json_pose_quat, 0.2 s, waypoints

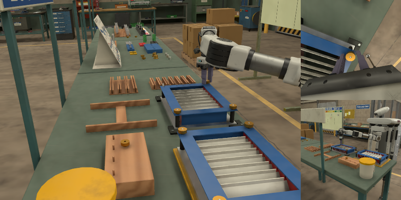R 469 -537 82, 0 0 -100, -82 -57 0, 35. Base. Camera 897 719 488, -11 -93 -36, -99 13 -3
{"arm": {"position": [0.469, -0.537, 0.082], "rotation": [0.001, -0.887, 0.462, 0.001], "gripper": 0.035}, "base": [0.000, 0.000, 0.000]}

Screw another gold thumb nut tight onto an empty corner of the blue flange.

{"arm": {"position": [0.470, -0.536, 0.082], "rotation": [0.000, -0.976, 0.217, 0.001]}}
